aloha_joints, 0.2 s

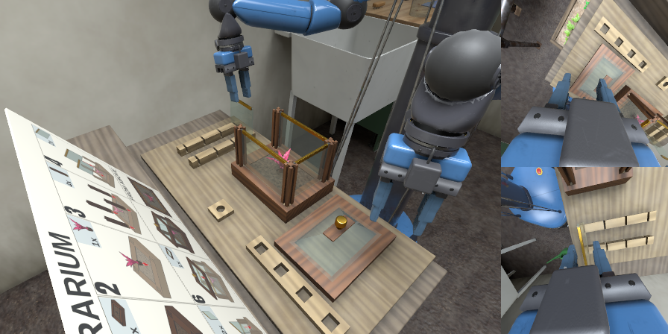R joints 32 -6 106 13 -107 -117, 352 -332 155, 2 24 -97, 100 -4 0, 33. L joints -8 -1 107 -6 -97 30, 464 185 188, 18 8 -98, 40 -92 0, 51. Torso joints 831. Base. Camera 809 249 540, -48 -57 -67, -76 65 -2
[-0.139, -0.011, 1.872, -0.101, -1.695, 0.525, 0.54, 0.566, -0.103, 1.858, 0.225, -1.868, -2.038, 0.35, 0.831, 0.000, 0.000, 0.000]

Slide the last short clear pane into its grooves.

[-0.139, -0.010, 1.872, -0.101, -1.695, 0.526, 0.54, 0.561, -0.107, 1.809, 0.222, -1.815, -2.046, 0.35, 0.831, 0.000, 0.000, 0.000]
